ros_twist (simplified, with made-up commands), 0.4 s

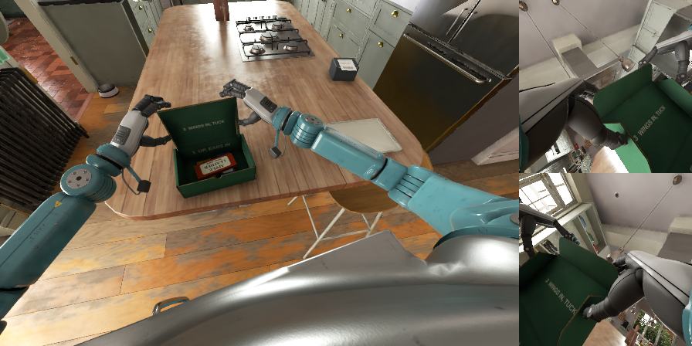R 567 -95 1141, 67 56 -48, 35 33 88, 77, tips 18 0 125, 21 92 126, 4 92 125. L 565 95 1140, 68 -55 -48, -36 32 -87, 76, tips 18 -1 124, 21 -92 125, 5 -92 125. Base. Head -18 55. Camera 102 -22 1475, 55 -18 -82, -31 -95 0

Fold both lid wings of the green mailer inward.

right_twist: {linear: {x: 0.000, y: 0.006, z: -0.001}, angular: {x: -0.03, y: 0.01, z: 0.05}}
right_gripper: {position: 0.077}
right_thumb: {thumb_x: -0.003, thumb_y: 0.001, thumb_z: 0.000}
right_index: {index_x: 0.000, index_y: 0.000, index_z: 0.000}
right_middle: {middle_x: 0.000, middle_y: 0.000, middle_z: 0.000}
left_twist: {linear: {x: 0.000, y: -0.007, z: 0.001}, angular: {x: 0.03, y: 0.01, z: -0.04}}
left_gripper: {position: 0.078}
left_thumb: {thumb_x: -0.005, thumb_y: 0.001, thumb_z: 0.000}
left_index: {index_x: 0.000, index_y: 0.000, index_z: 0.000}
left_middle: {middle_x: 0.000, middle_y: 0.000, middle_z: 0.000}
cmd_vel: {linear: {x: 0.000, y: 0.000}, angular: {z: 0.000}}
head: {pan: 0.00, tilt: 0.00}
